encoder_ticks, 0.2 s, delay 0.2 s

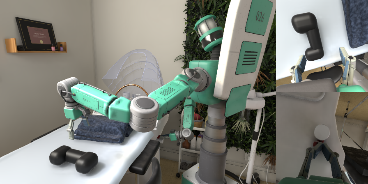R joints 61 -10 34 85 -16 85 136, 400 64 -20, 86 40 -31, -42 91 0, 0. L joints 131 112 67 85 -94 -103 7, 256 758 286, 9 -16 -98, 49 -85 18, 92. Torso joints 237. Base. Camera -500 1002 637, 77 -60 -22, -61 -79 0
2746,1930,2430,3016,1871,3011,3596,0,3537,3318,2810,3018,976,876,2133,92,237,0,0,2048

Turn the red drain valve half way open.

2749,1936,2428,3019,1869,3012,3599,0,3537,3318,2810,3018,976,875,2133,92,237,0,0,2048
